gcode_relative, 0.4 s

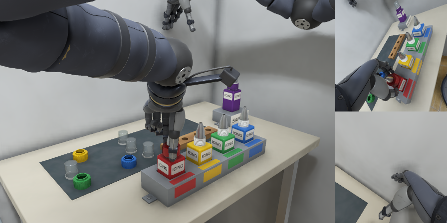R 680 -189 314, 0 0 -100, 100 0 0, 96, tips 15 -12 123, 21 106 124, 4 106 125, -13 107 122, -28 104 102. L 397 123 100, -1 1 -100, -76 65 1, 44, tips 15 -17 124, 24 -76 125, 6 -76 125, -10 -40 66, -22 -39 60. Camera 21 504 374, 67 -66 -34, -70 -72 0

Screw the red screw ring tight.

T1 G91 G1 X0.0 Y-0.1 Z0.0
T2 G91 G1 X0.8 Y-0.5 Z0.8 A-0.5 B0.0 C45.9 S43.7
